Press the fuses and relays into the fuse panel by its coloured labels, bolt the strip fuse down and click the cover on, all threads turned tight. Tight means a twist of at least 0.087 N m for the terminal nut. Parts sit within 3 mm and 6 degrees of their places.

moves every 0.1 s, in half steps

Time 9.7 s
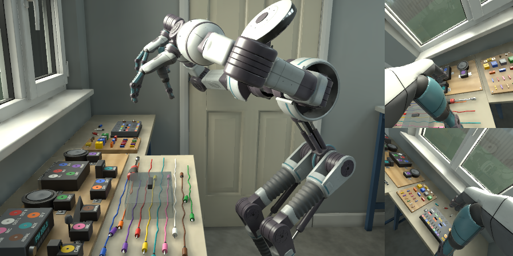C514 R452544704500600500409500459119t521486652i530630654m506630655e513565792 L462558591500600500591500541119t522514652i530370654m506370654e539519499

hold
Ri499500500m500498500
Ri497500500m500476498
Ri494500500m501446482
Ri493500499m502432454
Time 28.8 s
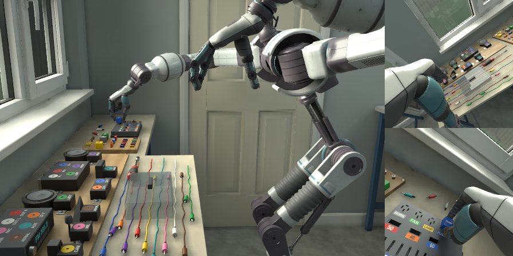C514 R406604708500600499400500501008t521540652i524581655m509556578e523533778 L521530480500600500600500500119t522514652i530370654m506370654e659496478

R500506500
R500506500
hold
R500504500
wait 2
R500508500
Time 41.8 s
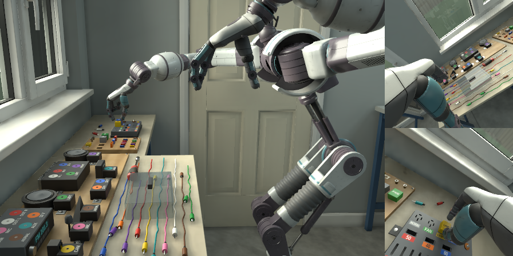C514 R406600695500600499400500501012t520537653i523583654m509556579e517533774 L521530480500600500600500500119t522514652i530370654m506370654e659496478

R485494415500496500500t501492500i499506500m500499508e447496457
R482498397502496500500m500498509e439504446
R483502389502496500500i500501500m500500509e434504438
R485502387500494500500i500499500e436506434
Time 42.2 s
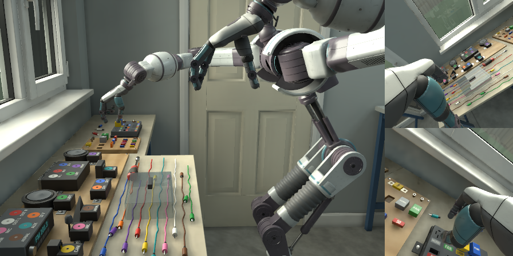C514 R403599674500600499400500498021t521530653i522588655m509554588e505533763 L521530479501600500600499501119t522514652i530370654m506370654e659496478

R485500391500494500500m500500503e440506434
R484498401m500500502e446506435
R490514431500498500500e465510454
R494520462e482508475
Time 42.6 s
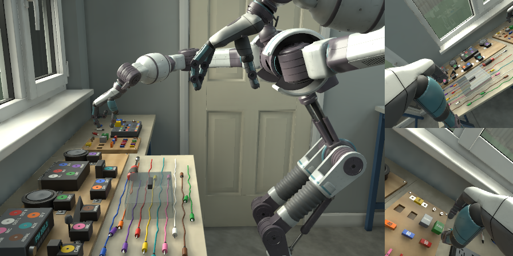C514 R400600654500600500400500495021t521529653i522588655m509554592e494534749 L521530479501600500600499501119t522514652i530370654m506370654e659496478

R499518488e495508492
hold
hold
R502502500500498500500
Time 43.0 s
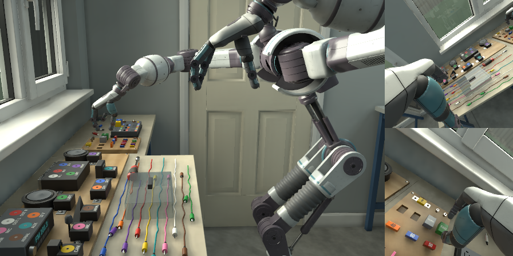C514 R400602653500600499400500495021t521529653i522587655m509554592e493535748 L521530480500600500600500500119t522514652i530370654m506370654e659496478

hold
hold
R498516502
R498530502
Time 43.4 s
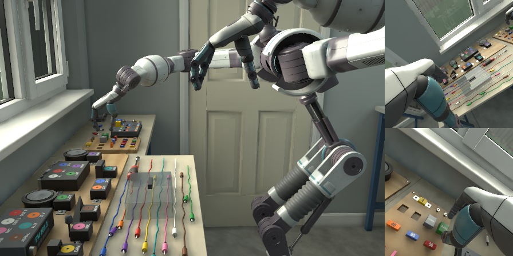C514 R399603652500600499400500494021t521529653i522587655m509554592e493536748 L521530479500600500600500500119t522514652i530370654m506370654e659496478

R500536500500498500500
R500532500
R500520500
hold
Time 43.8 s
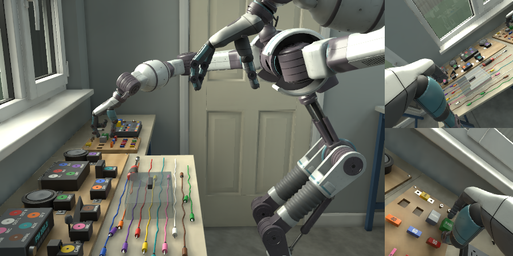C514 R399610652500600499400500494021t521529653i522587655m509554592e493539748 L521530480500600500600500500119t522514652i530370654m506370654e659496478

hold
hold
Ri500499500
Rt500503500i500496500
hold
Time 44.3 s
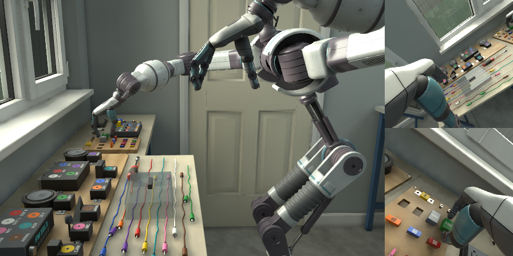C514 R399610652500600499400500494019t521530653i522586655m509554592e493539748 L521530479500600500600500500119t522514652i530370654m506370654e659496478

Ri500496500
Rt500503500i500496500
Ri500496500
Rt500503500i500496500
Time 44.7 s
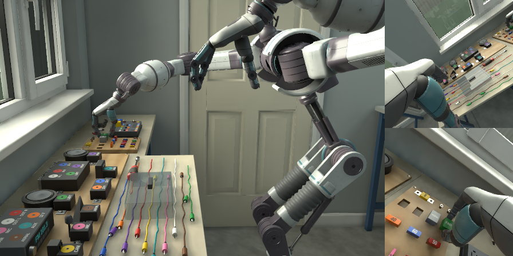C514 R399610652500600499400500494014t521533653i523581655m509554592e493539748 L521530479500600500600500500119t522514652i530370654m506370654e659496478

Rt500503500i500496500
Rt500499500i500499500
Rt502516496i503483495m500500499
Rt504535487i506466485m500500496
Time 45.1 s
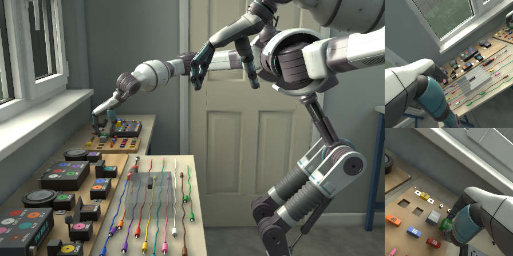C514 R399610652500600499400500494011t521535653i524578654m509554592e493539748 L521530479500600500600500500119t522514652i530370654m506370654e659496478

Rt506548478i509455476
Rm500500496
R500496500t508546478i505455475m500500496
R500490500t511546479m500500496
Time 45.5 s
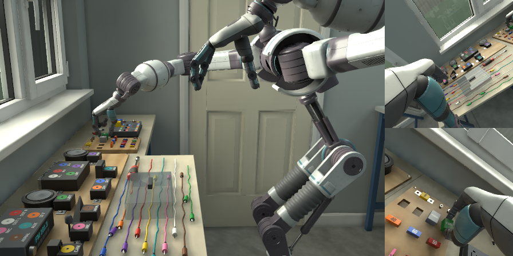C514 R399609652500600499400500494008t517538652i525577654m509554586e493539748 L521530479500600500600500500119t522514652i530370654m506370654e659496478

R500480500i508455476m500500496
R500472502t513546479m500500496e500482504
R502460508e503472510
R505452518500502500500t513546478m500500496
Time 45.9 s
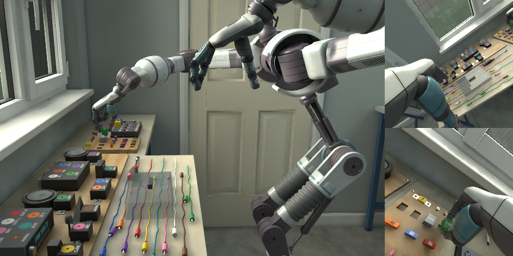C514 R400602654500600499400500494008t518537652i524577654m509554582e494536749 L521530479501600500600499500119t522514652i530370654m506370654e659496478

R509460549500504500500
R515480577500504500500
R518494595500506500500m500502498e552492561
R520500599500506498500e554490559
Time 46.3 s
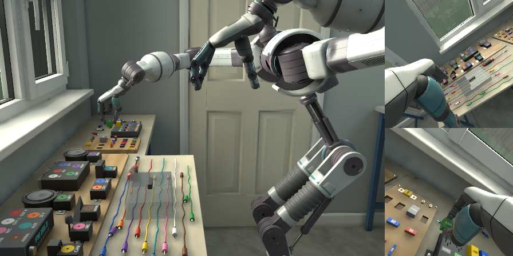C514 R403598670500600499400499498009t520537652i524577654m509555579e502533759 L521530480500600500600500500119t522514652i530370654m506370654e659496478

R518500593500506498500e555492555
R515500583500506500500e549496547
R510506559500504500500e538498534
R508512535500502498500
